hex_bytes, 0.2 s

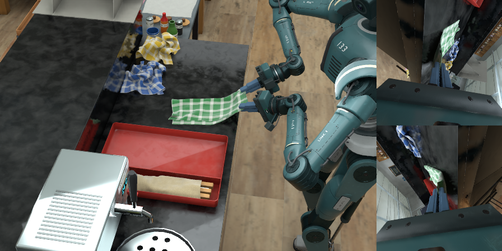R 222 1297 1631, -88 43 -18, 45 89 -6, 3. L 212 1297 1534, -78 44 45, -46 -89 7, 3. Base. Camera 1359, 1 67 74, 100 -1 0

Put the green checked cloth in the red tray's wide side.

7D77187E873C80282EF6E8168DE7DC8A57FE7CDF7B800800800
